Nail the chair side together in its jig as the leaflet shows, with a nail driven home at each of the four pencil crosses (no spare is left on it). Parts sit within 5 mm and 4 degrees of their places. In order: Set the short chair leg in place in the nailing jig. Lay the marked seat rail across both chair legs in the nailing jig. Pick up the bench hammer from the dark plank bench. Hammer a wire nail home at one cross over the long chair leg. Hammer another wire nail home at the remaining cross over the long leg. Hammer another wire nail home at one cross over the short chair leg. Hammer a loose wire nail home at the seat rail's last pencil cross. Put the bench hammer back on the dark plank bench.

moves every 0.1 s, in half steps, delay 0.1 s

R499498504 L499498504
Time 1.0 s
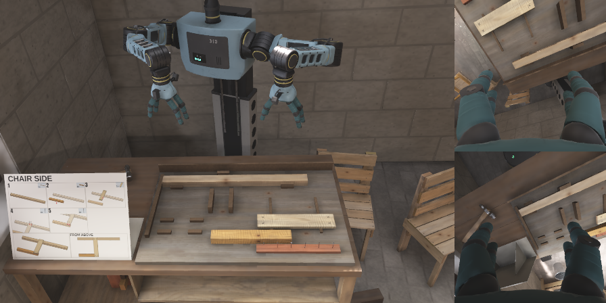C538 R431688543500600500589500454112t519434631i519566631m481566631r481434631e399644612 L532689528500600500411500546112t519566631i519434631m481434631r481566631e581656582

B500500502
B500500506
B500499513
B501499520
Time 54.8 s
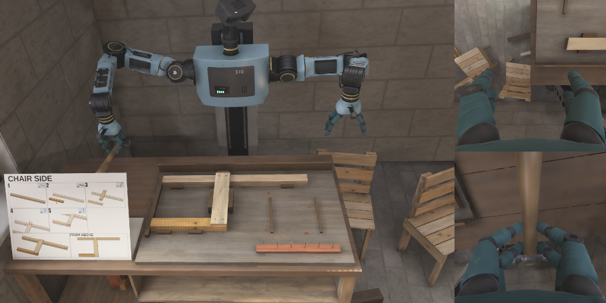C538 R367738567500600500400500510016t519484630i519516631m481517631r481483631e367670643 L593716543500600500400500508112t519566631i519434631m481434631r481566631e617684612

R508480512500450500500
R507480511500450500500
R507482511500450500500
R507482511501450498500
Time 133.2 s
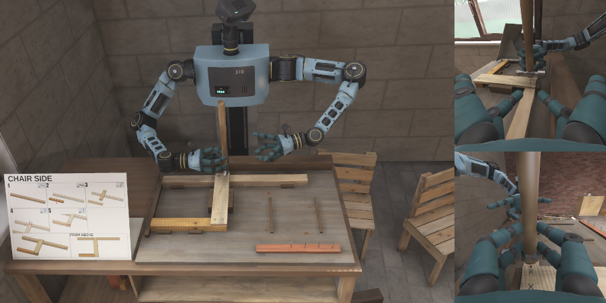C538 R478740537600499497497501400016t519483629i519516630m481517631r481483631e390738608 L512734542402512486486505599112t519591617i519409617m481480631r481520631e613689598

R500510503
hold
R499500502
hold
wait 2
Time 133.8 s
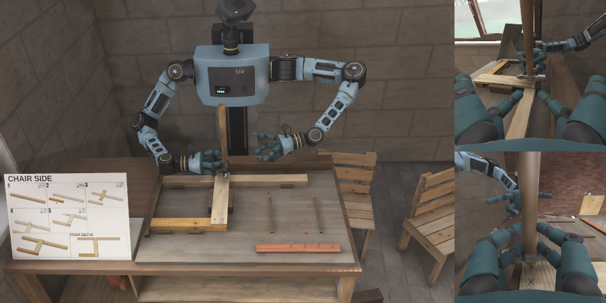C538 R478742537600500497497501400016t519483629i519516630m481517631r481483631e391739608 L512734542402512486486505599112t519591617i519409617m481480631r481520631e613689598

R499502502
hold
hold
R499504502
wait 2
R494414500501500490500
R492362501500500484500
R499482502498500499500e498496496
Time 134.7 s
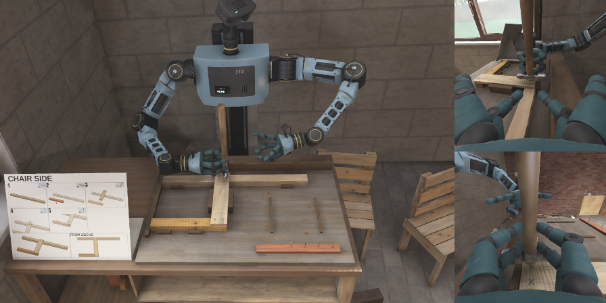C538 R477735536600496497497501400016t519483629i519516630m481517631r481483631e390737608 L512735542402512486486505599112t519591617i519409617m481480631r481520631e612689597

R508640507500498516500e524522502
R503560505500498506500e510510501
R495392503500500487500e485482493
R499462502501500496500e493494499
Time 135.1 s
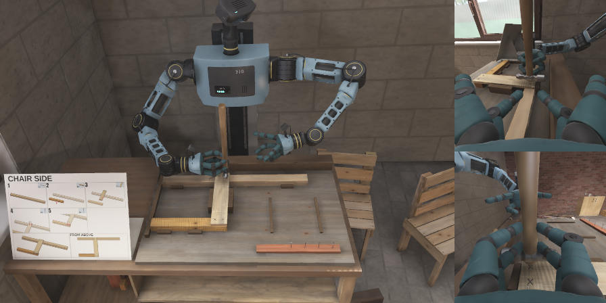C538 R478740537600498497497501400016t519483629i519515630m481517631r481483631e390738608 L512734542402512486486505599112t519591617i519409617m481480631r481520631e612689597

R506608502500500513500e519518503
R503548505500500506500e509510502
R493388505500500487500e484482494
R497462503501500496500e493494499
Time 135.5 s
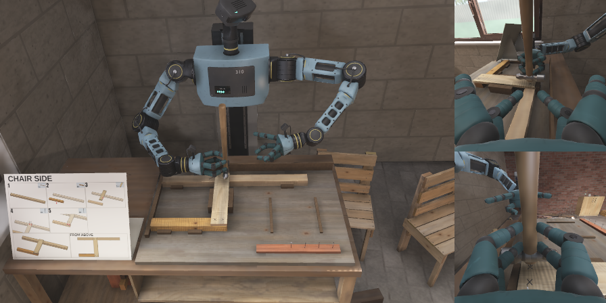C538 R478740537600499497497501400016t519483629i519515630m481517631r481483631e390738608 L512734542402512486486505599112t519591617i519409617m481480631r481520631e613689598

R505606504500500513500e519518503
R502548504499500504500e509510502
R493388505499500486500e485480493
R497462503501500496500e494492498
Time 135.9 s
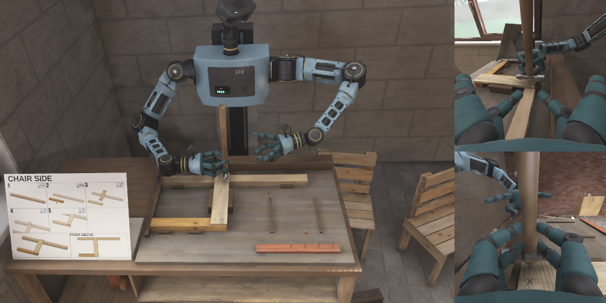C538 R478740537600498497497501400016t519483629i519515630m481517631r481483631e390738608 L512734542402512486486505599112t519591617i519409617m481480631r481520631e613689598

R505606504501498514500e520518501
R503548505500498506500e509510502
R493388505500500487500e484482491
R497462503501500496500e493494499
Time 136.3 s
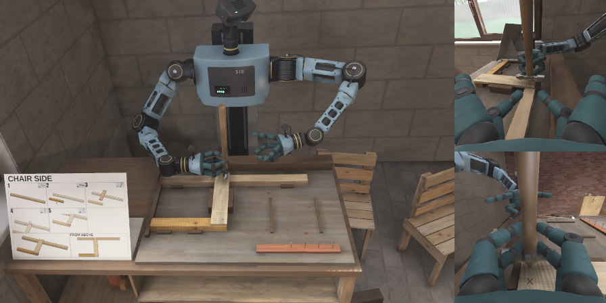C538 R478740537600499497497501400016t519483629i519515630m481517631r481483631e390738608 L512734542402512486486505599112t519591617i519409617m481480631r481520631e613689598

R506606502500500513500e519518503
R503546505499500504500e509510502
R493388505499500486500e485480493
R497462503501500496500e493492499
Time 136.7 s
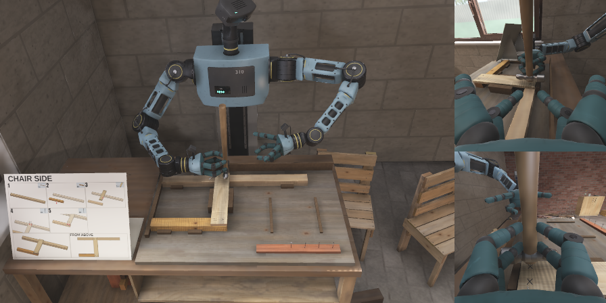C538 R478742537600499497497500400016t519483629i519515630m481517631r481483631e392739608 L512734542402512486486505599112t519591617i519409617m481480631r481520631e613689598

R506606502501500514500e520518501
R502548504500500506500e509510502
R493388505499500486500e485482493
R497462503501500496500e494494498
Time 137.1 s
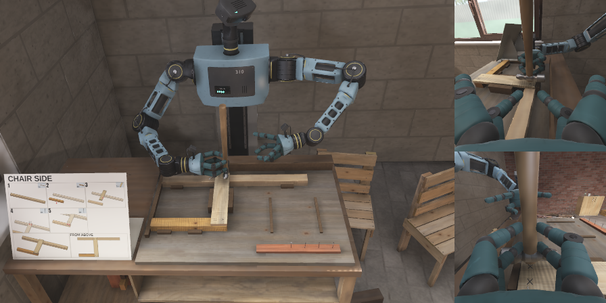C538 R478742536600499497497501400016t519483629i519515630m481517631r481483631e392739608 L512734542402512486486505599112t519591617i519409617m481480631r481520631e613689598

R506606502500498513500e520518501
R502546504500498506500e509510502
R493388505500500487500e482480493
R497462503501500496500e493492499
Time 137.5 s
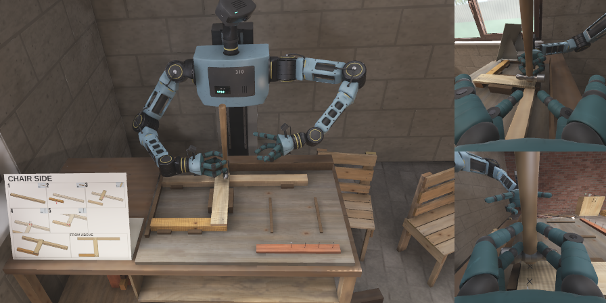C538 R478742536600499497497501400016t519483629i519515630m481517631r481483631e392739608 L512734542402512486486505599112t519591617i519409617m481480631r481520631e613689598

R505606504500500513500e519518503
R503546505499500504500e509510502
R493388505500500487500e485482493
R497462503501500496500e494492498
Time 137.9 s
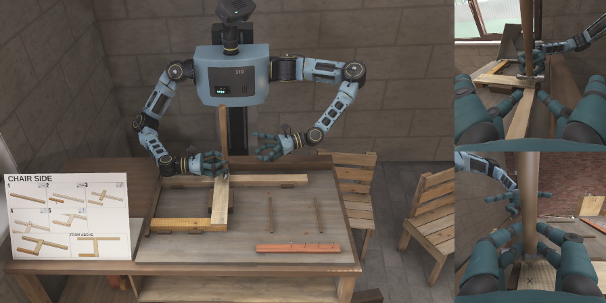C538 R478740537600499497497501400016t519483629i519515630m481517631r481483631e390738608 L512734542402512486486505599112t519591617i519409617m481480631r481520631e613689598

R506606502500500513500e520518501
R502548504500500506500e509510502
R493388505500500487500e484482491
R497460503501500496500e491492498
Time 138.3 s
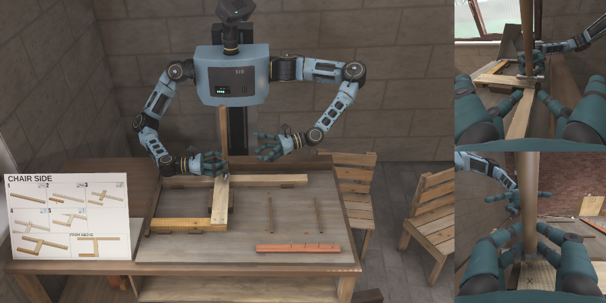C538 R478743536600499497497501400016t519483629i519515630m481517631r481483631e392739608 L512734542402512486486505599112t519591617i519409617m481480631r481520631e613689598

R505606504500498513500e520518501
R502546504499498504500e510510503
R493388505499500486500e485482493
R497460503501500496500e493492499
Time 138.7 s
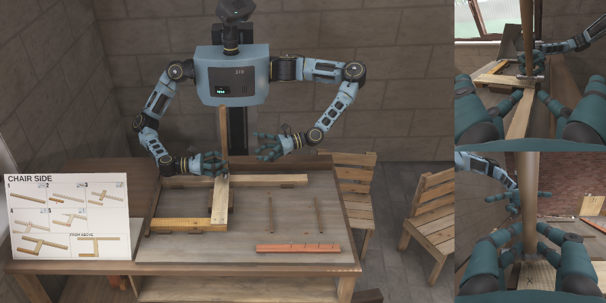C538 R478743536600499497497500400016t519483629i519515630m481517631r481483631e392739608 L512734542402512486486505599112t519591617i519409617m481480631r481520631e613689598

R505606504501500514500e519518503
R503548505500500506500e509510502
R493388505499500486500e485482493
R497460503501500496500e494494498
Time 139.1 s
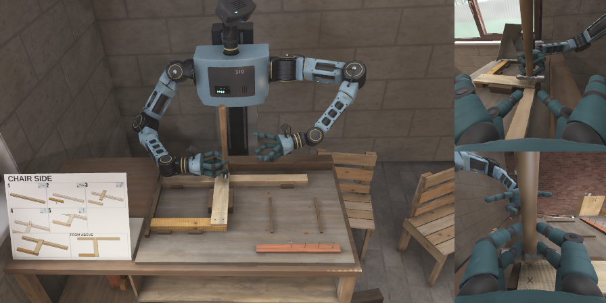C538 R478740537600499497497501400016t519483629i519515630m481517631r481483631e390738608 L512734542402512486486505599112t519591617i519409617m481480631r481520631e613689598

R506606502500500513500e520518501
R503548505502500504500e509510502
R493388505499500486500e484480491
R497460503501500496500e493492496
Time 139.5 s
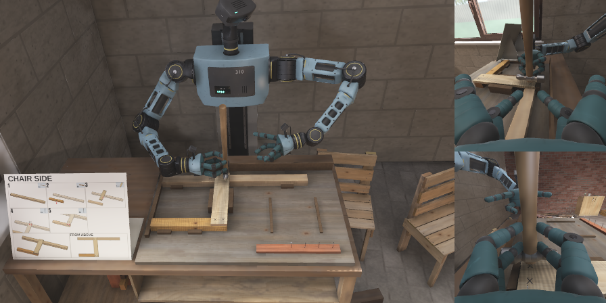C538 R478743536600499497497501400016t519483629i519515630m481517631r481483631e392740608 L512734542402512486486505599112t519591617i519409617m481480631r481520631e613689598

R506606502500498513500e520518501
R503548505500498506500e509510502
R493376505499500486500e484478491
R493386505501500490500
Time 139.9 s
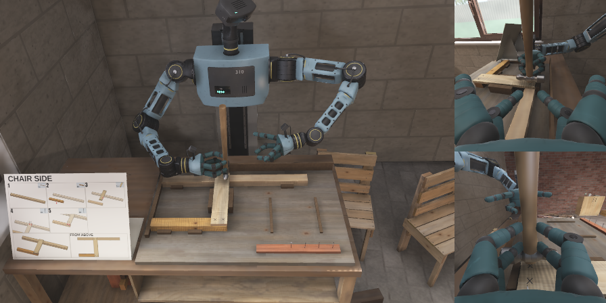C538 R478743536600499497497501400016t519483629i519515630m481517631r481483631e392740608 L512734542402512486486505599112t519591617i519409617m481480631r481520631e613689598

R502498504499500504500
R505582504501500511500
R503580503
R502548504
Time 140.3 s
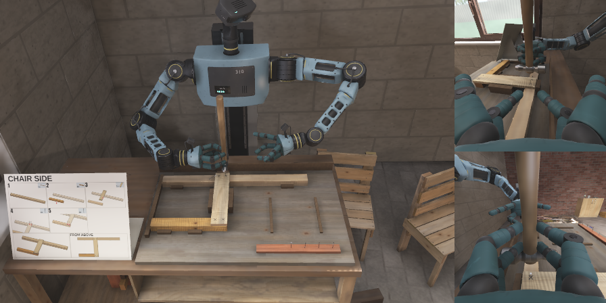C538 R478738537600499497497501400016t519483629i519515630m481517631r481483631e391739608 L512734542402512486486505599112t519591617i519409617m481480631r481520631e613689598

R499526504
R499510504
hold
hold
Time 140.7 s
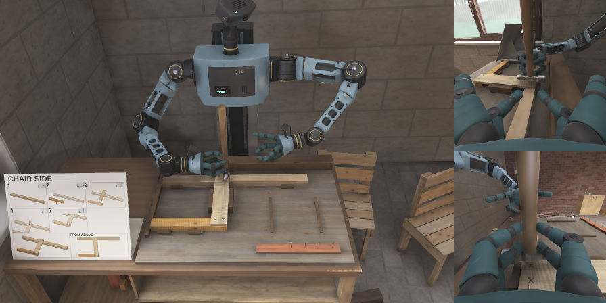C538 R478743537600499497497501400016t519483629i519515630m481517631r481483631e392740609 L512734542402512486486505599112t519591617i519409617m481480631r481520631e613689598

hold
R494412500499500489500e485484490
R492362501500500484500
R499486502498500499500
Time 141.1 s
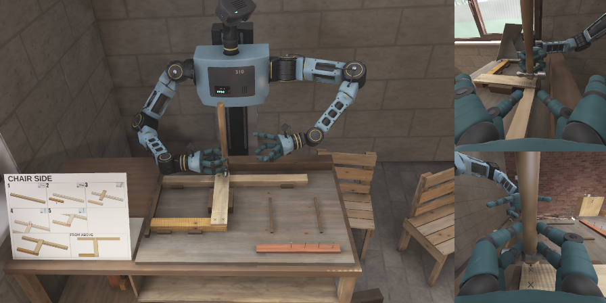C538 R478735536600496497497501400016t519483629i519515630m481517631r481483631e391739608 L512734542402512486486505599112t519591617i519409617m481480631r481520631e613689597

R509642505501498517500e527524502
R503562503500500506500e511512502
R495392503500500487500e484480491
R497462503501500496500e493492499
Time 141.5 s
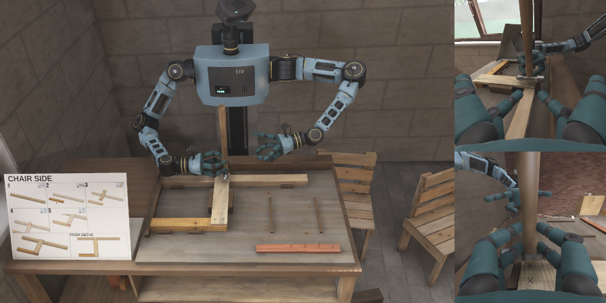C538 R478736536600497497497501400016t519483629i519515630m481517631r481483631e391738608 L512734542402512486486505599112t519591617i519409617m481480631r481520631e613689598

R505606504500500513500e520518501
R502548507499500504500e509510502
R493388505499500486500e485482493
R497462503501500496500e494494498
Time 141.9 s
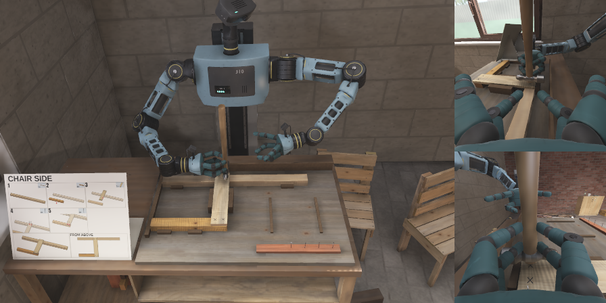C538 R478736537600496497497501400016t519483629i519515630m481517631r481483631e391738608 L512734542402512486486505599112t519591617i519409617m481480631r481520631e612689598

R506606502501500514500e520518501
R502548504500498506500e509510502
R493388505500500487500e484480491
R497462503501500496500e493492499
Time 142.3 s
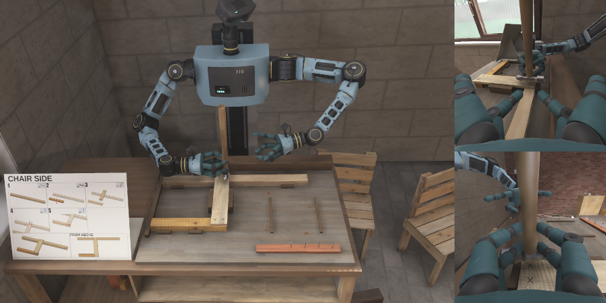C538 R478741537600499497497501400016t519483629i519515630m481517631r481483631e392740608 L512734542402512486486505599112t519591617i519409617m481480631r481520631e613689598

R506606502500500513500e520518501
R503546505499498504500e509510502
R493386505499500486500e484482491
R497462503501500496500e493494499
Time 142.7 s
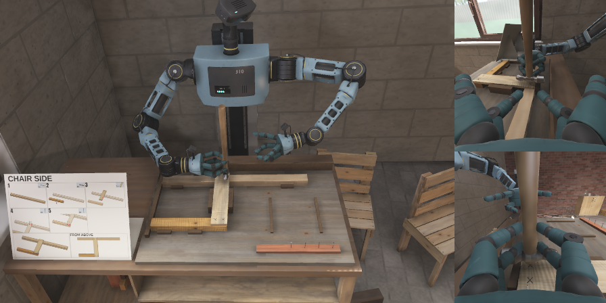C538 R478741537600499497497501400016t519483629i519515630m481517631r481483631e392740608 L512734542402512486486505599112t519591617i519409617m481480631r481520631e613689598

R506606502501500514500e521518503
R502548504500500506500e509510502
R493388505499500486500e482480493
R497462503501500496500
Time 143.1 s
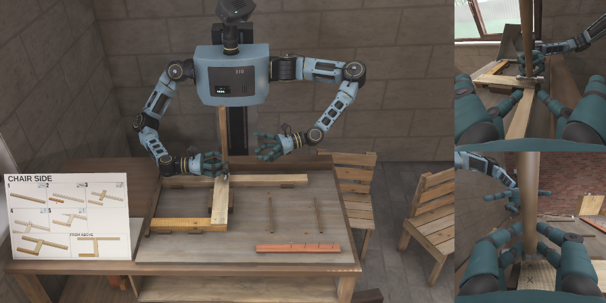C538 R478741537600499497497501400016t519483629i519515630m481517631r481483631e392740608 L512734542402512486486505599112t519591617i519409617m481480631r481520631e613689598

R505604504500498513500
R503546505500498506500e509510502
R493388505499500486500e482480493
R497462503501500496500e491492498
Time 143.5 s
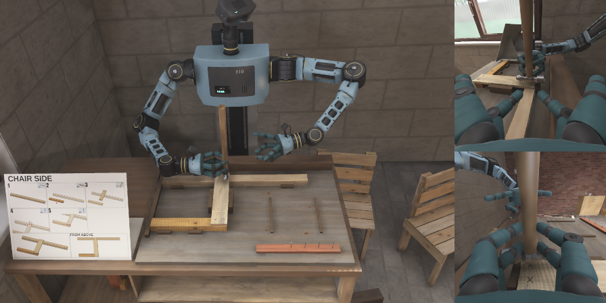C538 R478736536600497497497501400016t519483629i519515630m481517631r481483631e391739608 L512734542402512486486505599112t519591617i519409617m481480631r481520631e613689598

R505606504500500513500e521518503
R503548505500500506500e510510503
R493388505500500487500e484482494
R497462503501500496500e491492498
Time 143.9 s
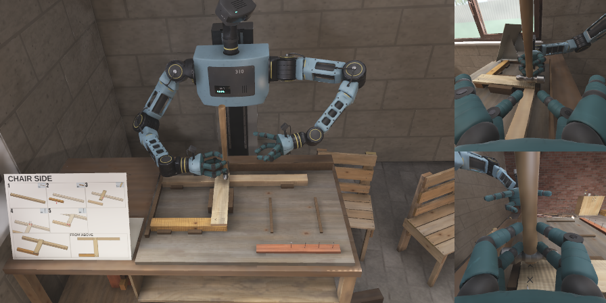C538 R478741537600499497497501400016t519483629i519515630m481517631r481483631e392740608 L512734542402512486486505599112t519591617i519409617m481480631r481520631e613689597

R506606502501498511500e520516501
R502546504500500506500e509510502
R493388505500500487500e484482494
R497462503500500497500e491494498
